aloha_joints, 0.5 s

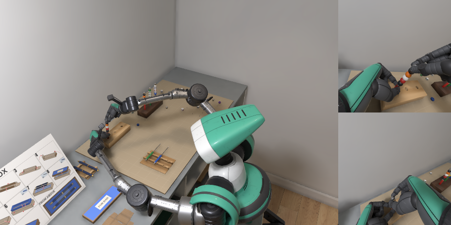R joints 144 23 -117 76 79 -68 121, 739 -112 170, 49 34 -81, 57 -82 0, 1, tips 15 34 124, 16 57 126, 7 44 67, -10 42 60, -22 41 54. L joints 99 8 -65 43 106 -43 29, 749 -102 79, -15 -85 -50, -98 18 0, 0, tips 15 -36 124, 16 -54 125, 6 -45 63, -10 -43 56, -22 -42 51. Torso joints 122. Base. Camera 10 906 1092, 29 -76 -58, -93 -36 1
[1.736, 0.142, -1.136, 0.754, 1.850, -0.755, 0.503, 0.00, 0.015, -0.036, 0.124, 0.016, -0.054, 0.125, 0.006, -0.045, 0.063, -0.010, -0.043, 0.056, -0.022, -0.042, 0.051, 2.522, 0.400, -2.037, 1.318, 1.380, -1.194, 2.118, 0.01, 0.015, 0.034, 0.124, 0.016, 0.057, 0.126, 0.007, 0.044, 0.067, -0.010, 0.042, 0.060, -0.022, 0.041, 0.054, 0.122, 0.000, 0.000, 0.000]

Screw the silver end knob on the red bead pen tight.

[1.736, 0.140, -1.135, 0.750, 1.851, -0.755, 0.501, 0.00, 0.019, -0.061, 0.113, 0.021, -0.032, 0.114, 0.006, -0.045, 0.062, -0.011, -0.043, 0.056, -0.022, -0.042, 0.050, 2.498, 0.224, -2.051, 1.156, 1.385, -1.429, 2.341, 0.00, 0.016, 0.039, 0.122, 0.017, 0.052, 0.124, 0.007, 0.044, 0.066, -0.010, 0.041, 0.059, -0.021, 0.041, 0.053, 0.122, 0.000, 0.000, 0.000]
